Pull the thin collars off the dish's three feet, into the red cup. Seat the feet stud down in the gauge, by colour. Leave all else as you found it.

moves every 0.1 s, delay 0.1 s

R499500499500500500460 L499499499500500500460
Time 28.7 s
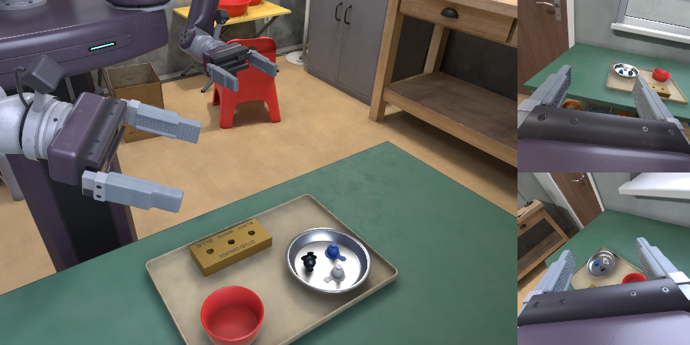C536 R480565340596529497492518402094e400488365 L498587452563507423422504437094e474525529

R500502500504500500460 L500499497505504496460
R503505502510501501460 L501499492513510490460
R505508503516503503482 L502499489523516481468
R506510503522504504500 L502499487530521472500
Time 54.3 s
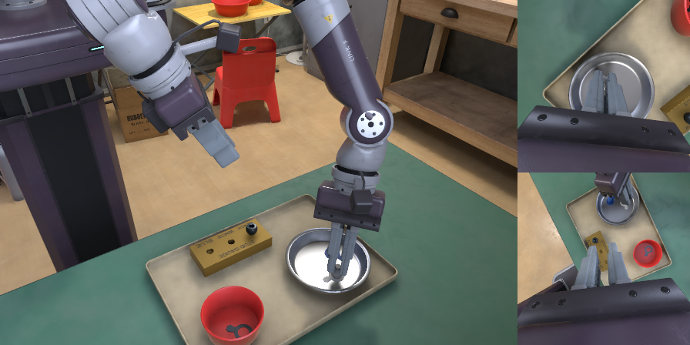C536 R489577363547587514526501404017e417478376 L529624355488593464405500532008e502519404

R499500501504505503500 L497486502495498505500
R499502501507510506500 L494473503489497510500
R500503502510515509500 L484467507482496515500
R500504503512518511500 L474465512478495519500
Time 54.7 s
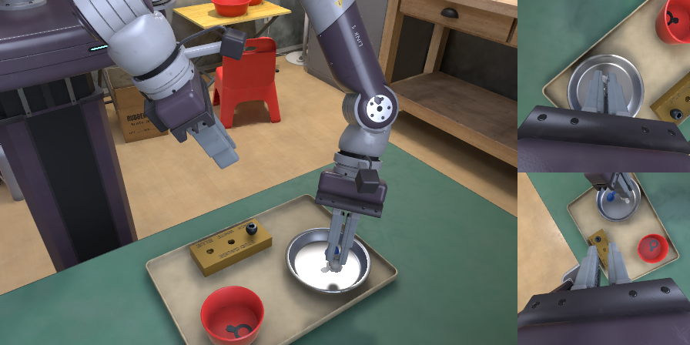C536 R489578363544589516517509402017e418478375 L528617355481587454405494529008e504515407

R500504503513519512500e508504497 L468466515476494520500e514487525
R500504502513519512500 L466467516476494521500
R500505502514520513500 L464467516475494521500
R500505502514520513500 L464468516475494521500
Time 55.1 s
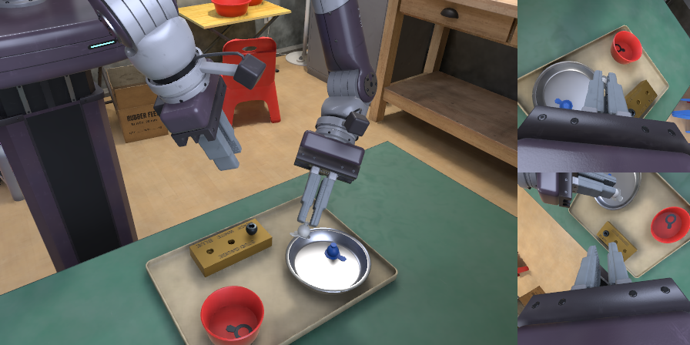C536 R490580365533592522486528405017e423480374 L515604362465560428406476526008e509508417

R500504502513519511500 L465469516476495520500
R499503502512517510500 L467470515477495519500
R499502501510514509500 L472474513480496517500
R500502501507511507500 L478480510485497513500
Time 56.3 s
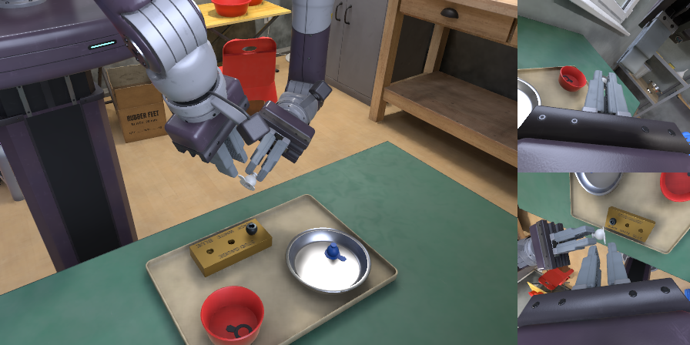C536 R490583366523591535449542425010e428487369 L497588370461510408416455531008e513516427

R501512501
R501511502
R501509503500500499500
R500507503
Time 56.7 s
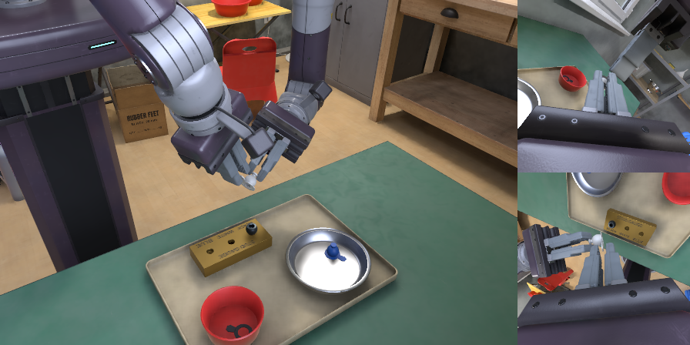C536 R491588366523591535449542425010e430491369 L497588370461510408416455531008e513516427

hold
hold
hold
R499499500500500500490
hold
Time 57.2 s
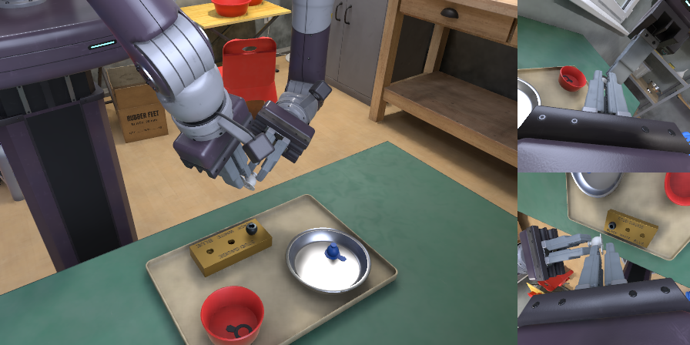C536 R492589367524591535449542425010e430492369 L497588370461510408416455531008e513516427

hold
R498500500
R497499499
R496498498
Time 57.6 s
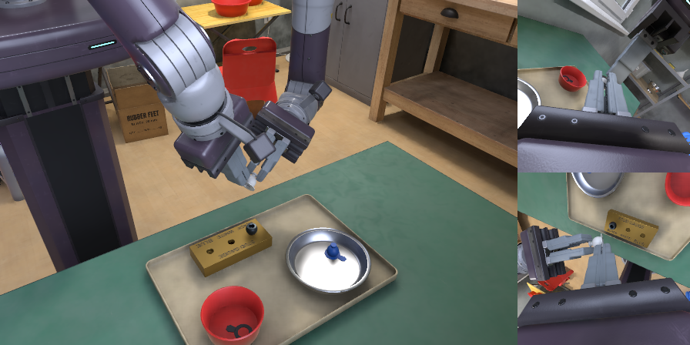C536 R492589367524591535449542425000e431492369 L497588370461510408416455531008e513516427

R494498495
R492497493
R489496489499500500500
R486496484497500499500
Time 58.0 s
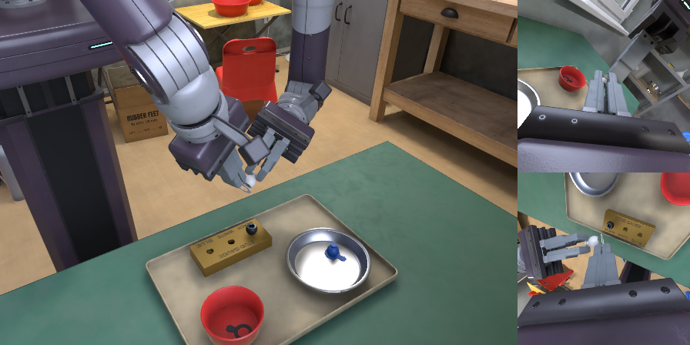C536 R490589365524590535449543425000e430491368 L497588370461510408416455531008e513516427

R488503476496499497500
R496514468494499496500
R502525463493499496500
R506529461492499495500
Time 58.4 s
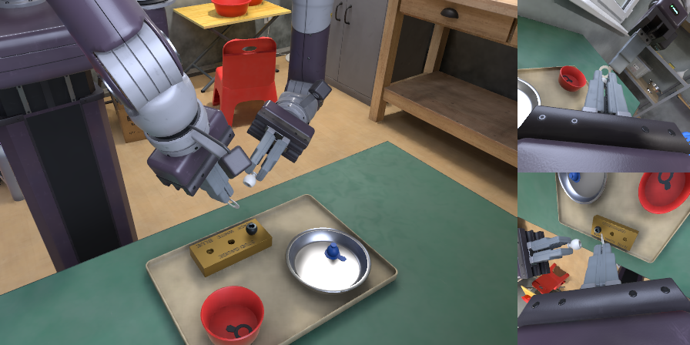C536 R487591355527591530451540423000e427492364 L497588370461510408416455531008e513516427

R506532462491499494500
R506534463491500494500
R505537471493500495500
R503539482495500496500
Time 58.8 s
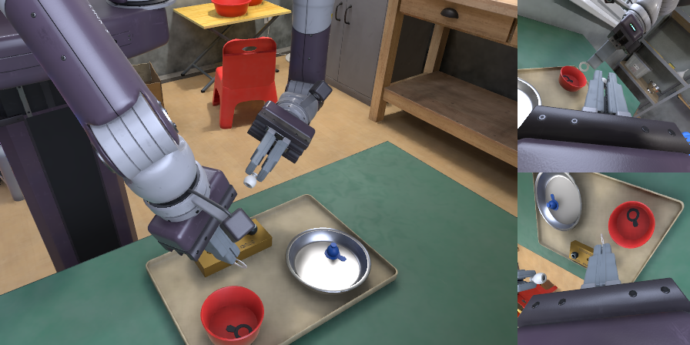C536 R489604339532592521455534418000e428504357 L498588370461510408416455531008e513516427

R501538492496500497500
R499532497
R499521500498501499500
hold
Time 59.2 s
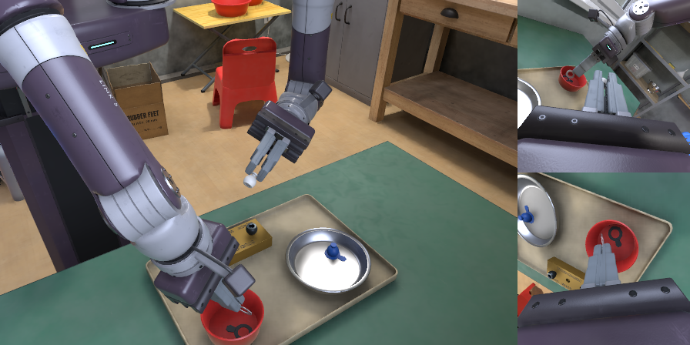C536 R490620334535592516456532416000e429518354 L497588370461510408416455531008e513516427

R499501500499500499500
hold
hold
hold
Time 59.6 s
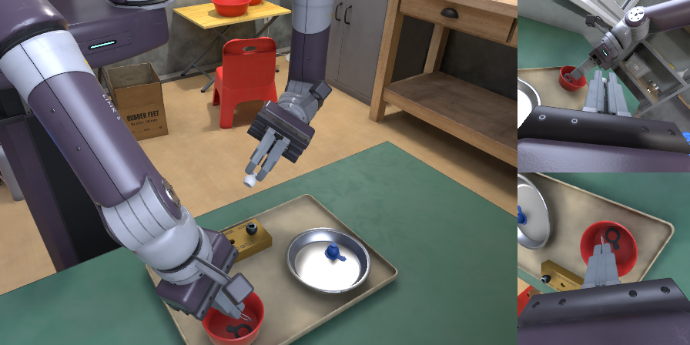C536 R490622334536592515456531415000e429520354 L497588370461510408416455531008e513516427

R499499501500500500527
hold
hold
hold
R499491500502501498500 L498499500501500503500
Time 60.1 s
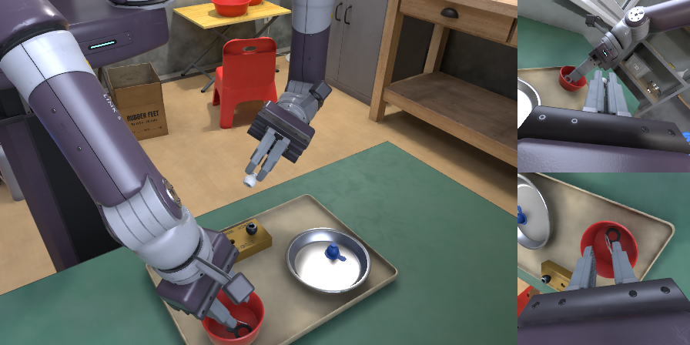C536 R490622334536592515456531415027e429520355 L497588370461510408416455531008e513516427

R499478500506501496500 L499500501502498509500
R498467505512502492500 L499500501503497516500
R496462513518503488500 L499501500504496521500
R495464521523504485500 L500501500505495523500
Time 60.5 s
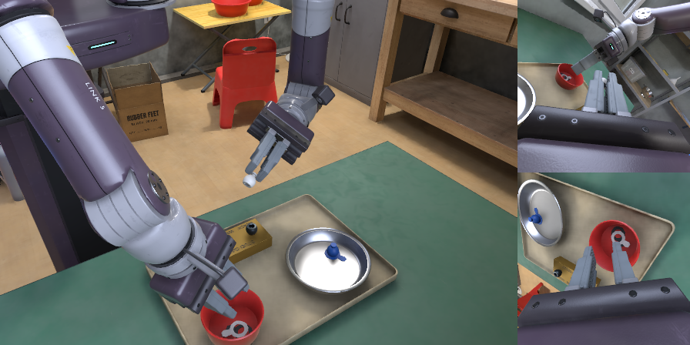C536 R490615335541588522457540419027e427515353 L498589371462507408422444528008e513517428

R494469527525505484500 L500501500506494524500
R494473530526505483500 L500501501506494524500
R494474531526505483500 L500502501505494525500
R494475531526504482500 L500502500505495525500
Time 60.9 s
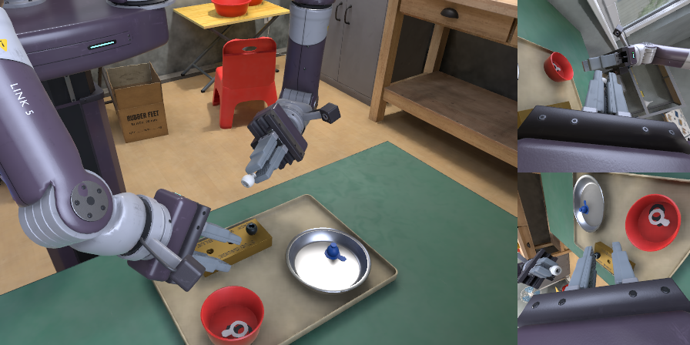C536 R488602345561566544464572441027e420511350 L498589371467503406444419517008e513520428

R495477531527505482500 L500501500506495525500
R498480528526505483500 L500501500506495523500
R503485524525504483500 L500501501505495521500
R506491519522504485500 L499501501504495519500
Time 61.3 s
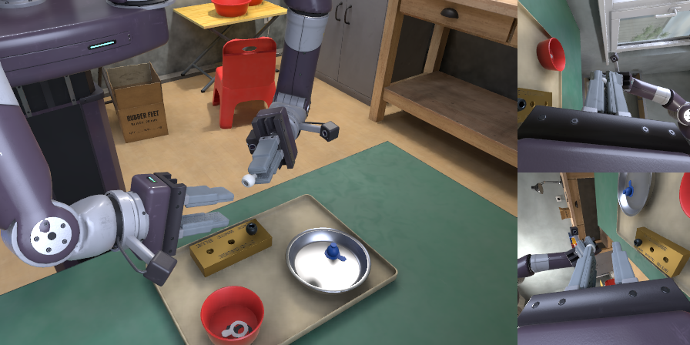C536 R487593358576531557482595473027e418516349 L499590370474500404476403506008e513523428

R509495513518503487500 L500501500503496516500
R507498508513502491500 L499500500502498511500
hold
hold
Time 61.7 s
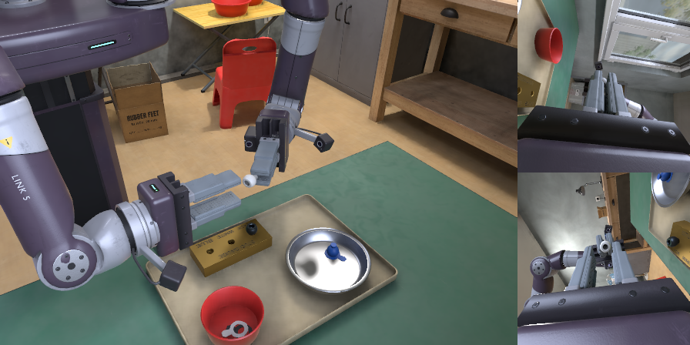C536 R491591363581502558499600498027e420529351 L499591370479500402499400501008e513524427

hold
R499499501
hold
hold
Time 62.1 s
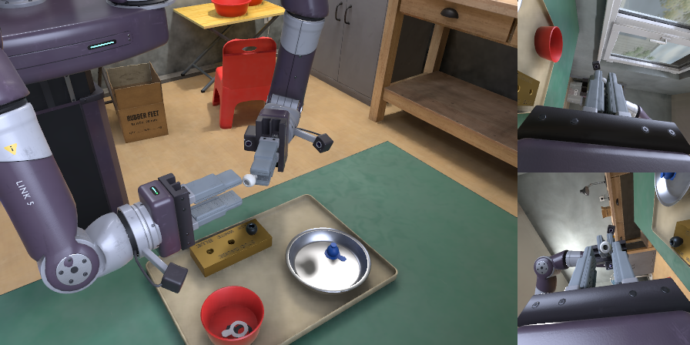C536 R491591364582500558500600500027e420530351 L499591371479500402500400500008e513524427

R499499501
hold
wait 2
R504500502
R509501505
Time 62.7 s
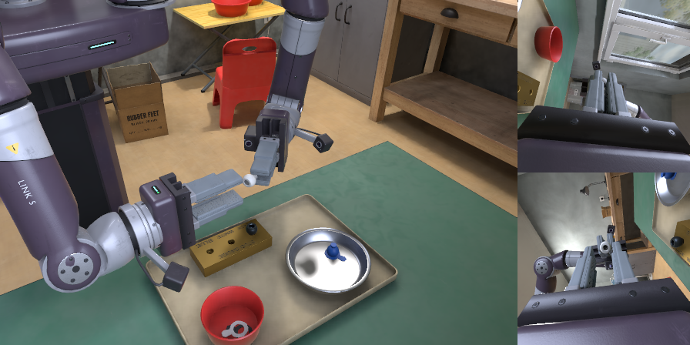C536 R491591364582500558500600500027e420530351 L499591371479500402500400500008e513524427

R510501507
R509500506
R507499505
R504499504
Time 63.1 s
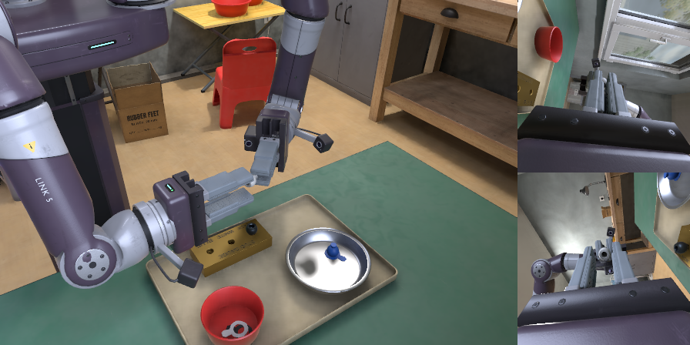C536 R496592366582500558500600500027e422532354 L499591371479500402500400500008e513524427

R502499503
hold
hold
hold
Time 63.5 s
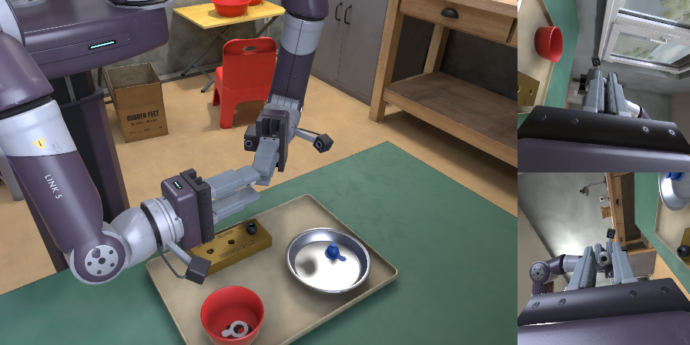C536 R497592367582500558500600500027e423532355 L499591371479500402500400500008e513524427

hold
hold
R497499500
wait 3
R499499500500500500473
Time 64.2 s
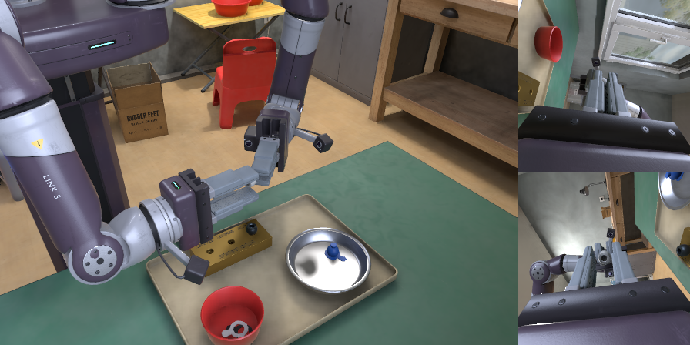C536 R497592367582500558500600500027e423532354 L499591371479500402500400500008e513524427

hold
hold
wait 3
L499499500500500500518
hold
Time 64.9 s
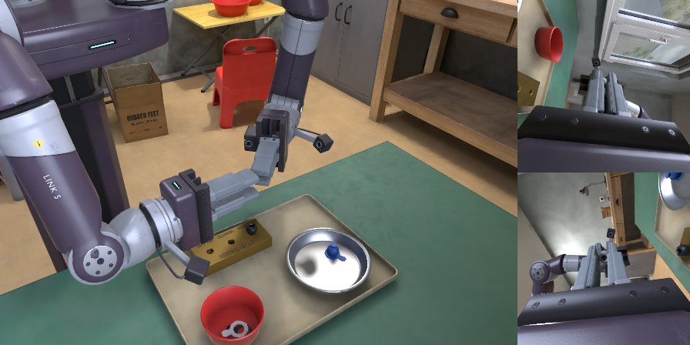C536 R497592367582500558500600500017e423532354 L499591371479500402500400500008e513524427

hold
hold
R497499498496498500500 L501499504502501497500
R493500495489495501500 L505500509507504492500
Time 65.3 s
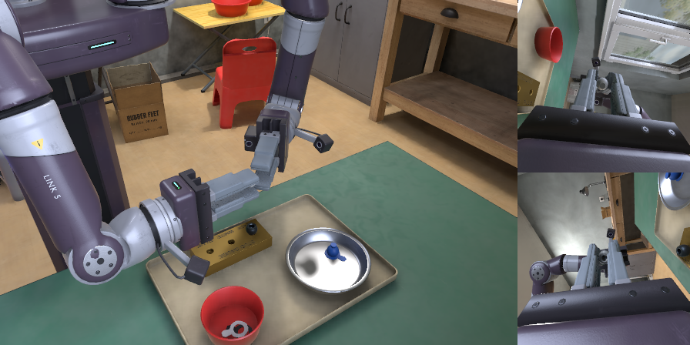C536 R497592367582501558500600500017e423532354 L499591371479500402500400500026e513524427

R491504494482492501500 L510502511511506486500
R491508497477489502500 L515507508514508481500
R492512500474487503500 L517511503515510479500
R493513502473486503500 L518513499516511478500
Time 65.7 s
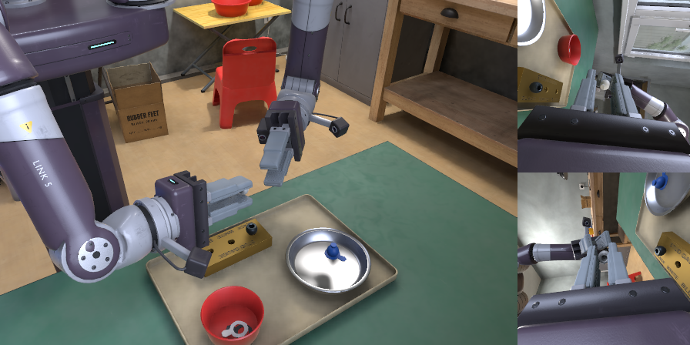C536 R494595365574519565499596473017e422527352 L504594374472521406477404485026e515516431

R493514503472486503500 L517515497517510478500
R493514504472486503500 L517515497517510477500
R492514504472487503500 L516515497517510477500
R493514504472487503500 L517515497517510478500
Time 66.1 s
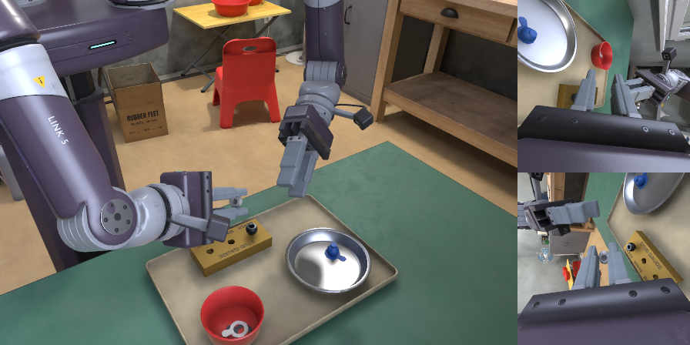C536 R492601367559548564504578438017e423519354 L512600373471550419445421471026e513507428

R493514504472487504500 L517516496517509478500
R493514504472486504500 L517516496517509477500
R492514504472486503500 L516516497517510477500
R492515504472487503500 L516515497517510478500
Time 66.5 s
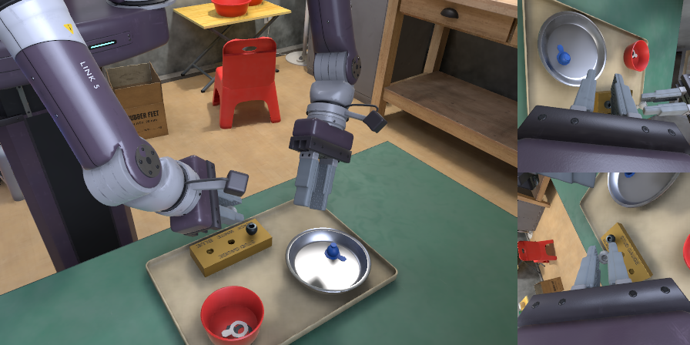C536 R490607368545574550516548414017e426511361 L519608371481575437420451465026e509501421

R493514504473487503500 L516514496517509478500
R493514504474487503500 L515514497516509479500
R494512503477489502500 L513513497514508481500
R494510503481491502500 L510511498512506485500
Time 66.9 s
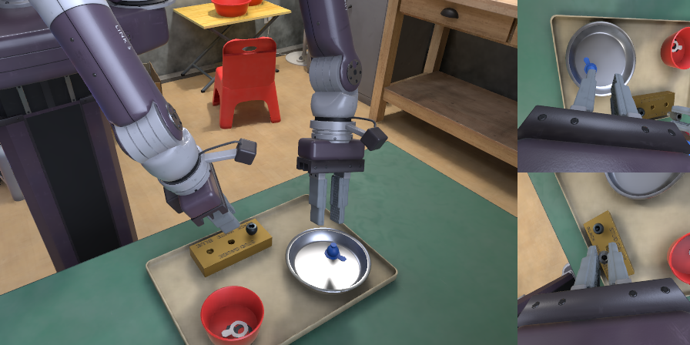C536 R487614369535590525532514406017e429506370 L527614370499590457406485471026e503500413

R496506502487495501500 L505507499508504490500
R497502501494498501500 L501502500504502495500
R498499501 L499500500501500498500
hold
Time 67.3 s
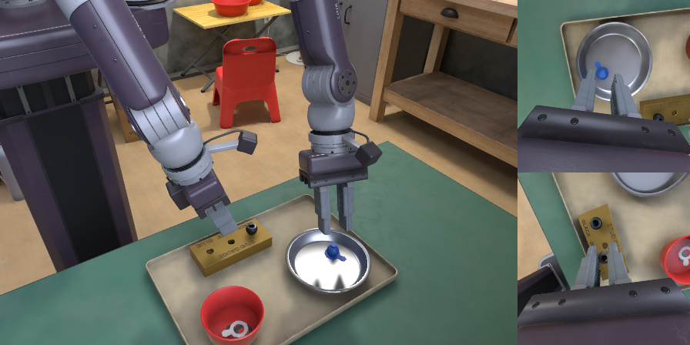C536 R486616370532594513538500407017e431504376 L530616369509594466403500475026e500501409

hold
hold
R502504502
R506509503
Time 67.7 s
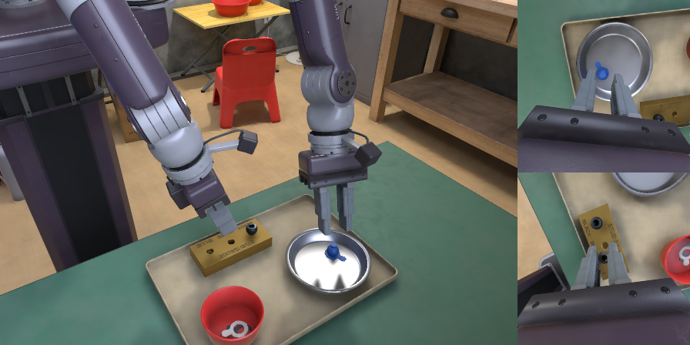C536 R486616370531594513538501407017e431504376 L530617369509594466403500474026e500501408

R506511503
R504509502
R502506501
R500504501
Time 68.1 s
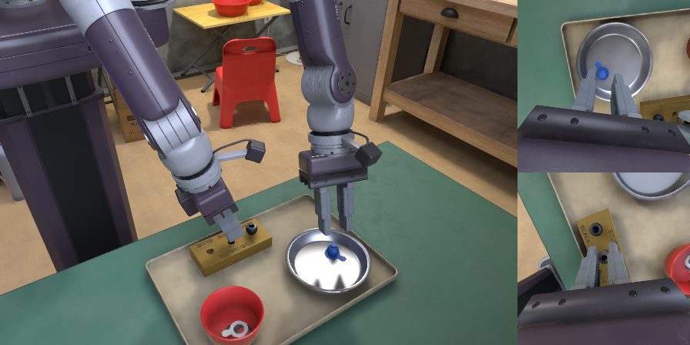C536 R489621371531594514538501407017e434509376 L530617369509594466403500474026e500501408

hold
hold
hold
R499500500
R499502500
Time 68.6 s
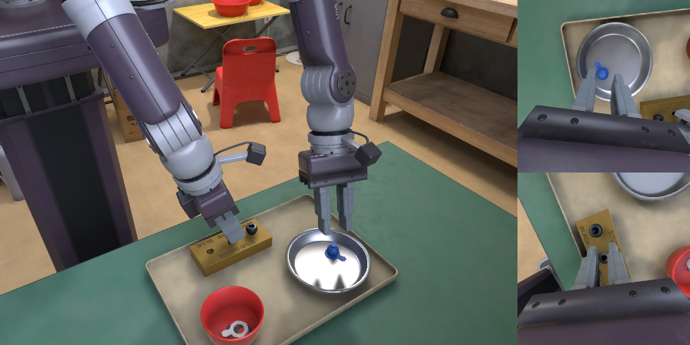C536 R489621371531594514538501407017e434510376 L530617369509594466403500474026e500501408

R499503500
R499503500
R499503500
R498503500
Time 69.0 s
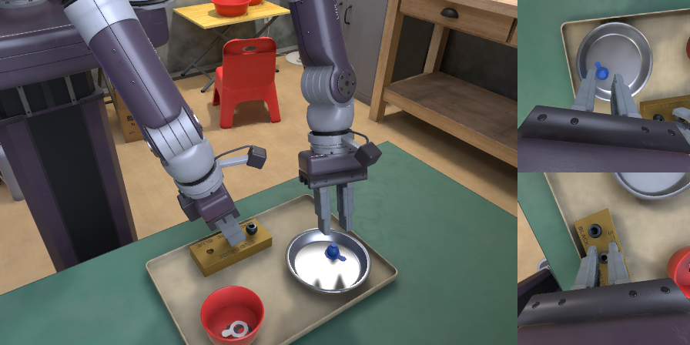C536 R489623371531594514538501407017e434511376 L530617369509594466403500474026e500501408

R498502500
hold
hold
R499500500500500500510
R499500501500500500509
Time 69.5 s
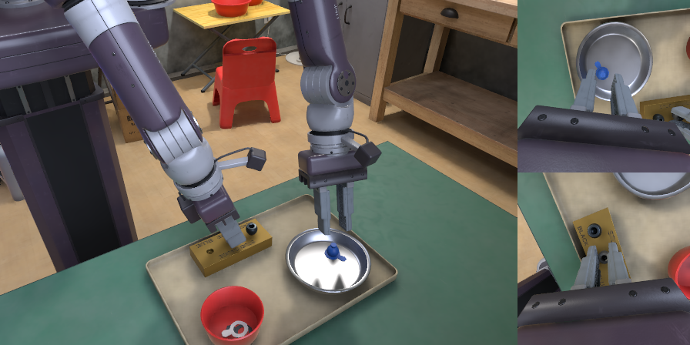C536 R489624371532594514538501407017e434512376 L530617369509594466403500474026e500501408

R499500501
hold
R497496500 L498503500
R495491499 L498510497
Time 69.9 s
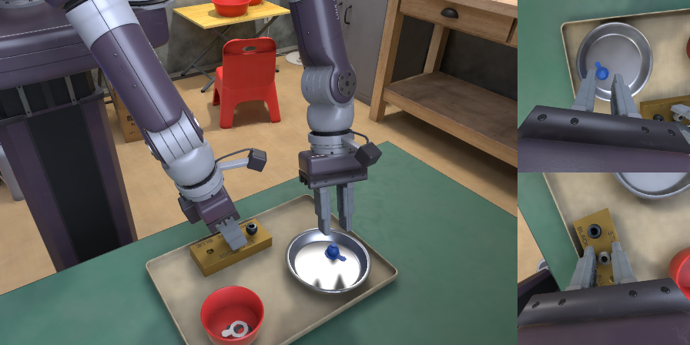C536 R490624371531594514538501407026e434512376 L530617369509594466403500474026e500501408

R494486498 L499514495
R494482497 L499512495
R493481497 L499510496
R492481498 L499508497
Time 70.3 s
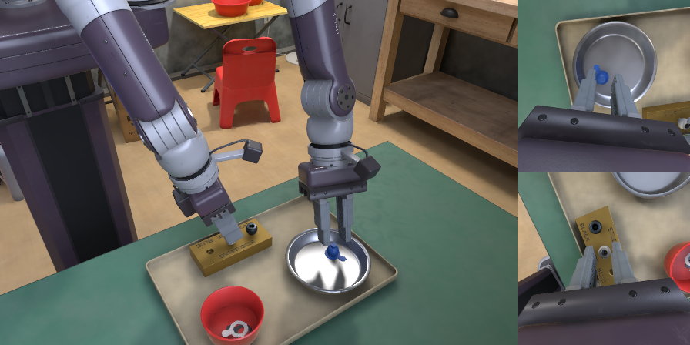C536 R488619370532594514538501407026e433508376 L530622367509594466403500474026e501506407

R493485498 L500504498
R496492499 L499501500
hold
hold
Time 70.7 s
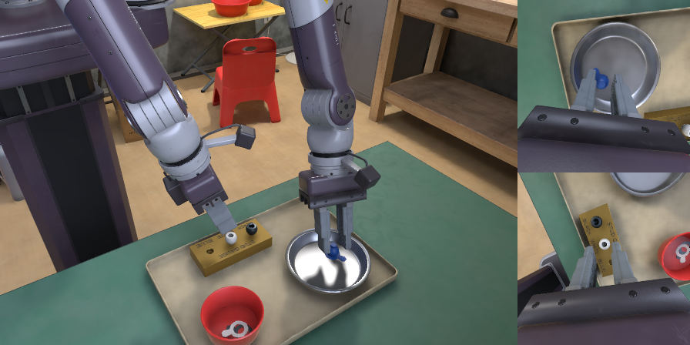C536 R486613370532594514538501407026e431502376 L530624366509594466403500474026e501509406

hold
R499499500500500500491 L498499500500500500474
hold
L498499501
